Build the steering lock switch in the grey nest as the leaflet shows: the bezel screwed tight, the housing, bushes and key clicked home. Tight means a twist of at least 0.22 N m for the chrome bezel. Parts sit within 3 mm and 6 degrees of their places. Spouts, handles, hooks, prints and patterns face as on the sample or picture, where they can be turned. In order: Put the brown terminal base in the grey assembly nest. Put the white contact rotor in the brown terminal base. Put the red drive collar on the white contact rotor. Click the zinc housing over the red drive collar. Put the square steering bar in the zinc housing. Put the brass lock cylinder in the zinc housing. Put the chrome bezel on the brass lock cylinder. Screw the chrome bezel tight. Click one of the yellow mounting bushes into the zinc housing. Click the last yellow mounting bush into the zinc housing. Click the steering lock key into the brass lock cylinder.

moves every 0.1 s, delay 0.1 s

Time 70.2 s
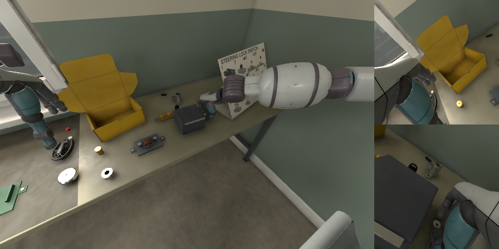C545 R526623387498600504454495589012t524535633i526582635m509554593e643541320 L415563312499600500545500411119t522514652i530370654m506370654e345541213

R499504500
R499504500
R500504500
R500500500
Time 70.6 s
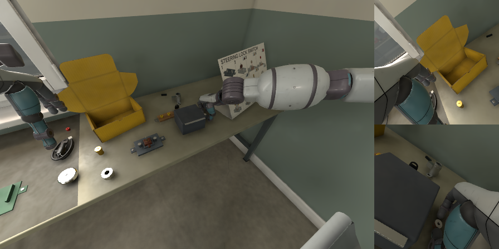C545 R525625387498600505455494589012t524535633i526582635m509554593e643541321 L415563312499600500545500411119t522514652i530370654m506370654e345541213

hold
hold
hold
hold
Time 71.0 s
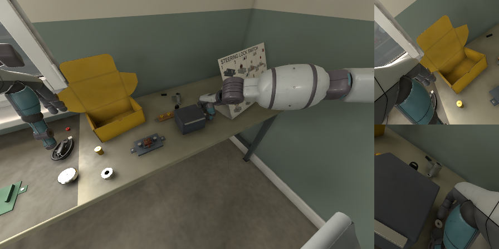C545 R525624387498600505455494589012t524535633i526582635m509554593e643541321 L415563312499600500545500411119t522514652i530370654m506370654e345541213

hold
Rt500503500i500497500
Rt500505500i500495500
Ri501495500
Ri501495500
Ri501495500
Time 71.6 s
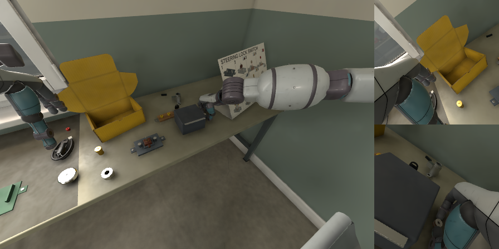C545 R525624387498600505455494589005t524539633i527576636m509554593e643541321 L415563312499600500545500411119t522514652i530370654m506370654e345541213

Rt500497499i500499499
Rt500500498i500498498m500500497
Rt501502498i500498498m500499496
Rm500500496
